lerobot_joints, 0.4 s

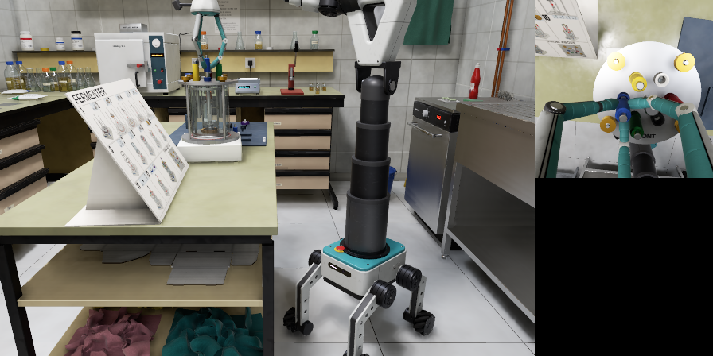R joints 104 49 -101 88 -82 90 12, 557 -227 1115, 2 0 -100, -89 -45 -1, 13, tips 0 -14 197, 11 6 198, -10 7 197. Torso joints 451. Base. Camera 1223 870 1157, -61 -74 -30, -77 64 0
{"j1.pos": 104.3, "j2.pos": 48.6, "j3.pos": -100.7, "j4.pos": 88.1, "j5.pos": -81.7, "j6.pos": 89.5, "j7.pos": 12.0, "grip.pos": 7, "thumb_x.pos": 0.0, "thumb_y.pos": -14.1, "thumb_z.pos": 197.5, "index_x.pos": 11.3, "index_y.pos": 6.1, "index_z.pos": 198.0, "middle_x.pos": -9.8, "middle_y.pos": 6.5, "middle_z.pos": 197.2, "t1.pos": 451.3, "forward.pos": 0.0, "left.pos": 0.0, "turn_left.pos": 0.0}

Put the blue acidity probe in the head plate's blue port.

{"j1.pos": 102.8, "j2.pos": 48.8, "j3.pos": -101.5, "j4.pos": 88.4, "j5.pos": -82.6, "j6.pos": 87.7, "j7.pos": 12.1, "grip.pos": 12, "thumb_x.pos": 0.0, "thumb_y.pos": 6.0, "thumb_z.pos": 189.8, "index_x.pos": -19.2, "index_y.pos": -11.3, "index_z.pos": 182.5, "middle_x.pos": 19.7, "middle_y.pos": -9.1, "middle_z.pos": 182.4, "t1.pos": 450.8, "forward.pos": 0.1, "left.pos": 0.0, "turn_left.pos": 0.0}
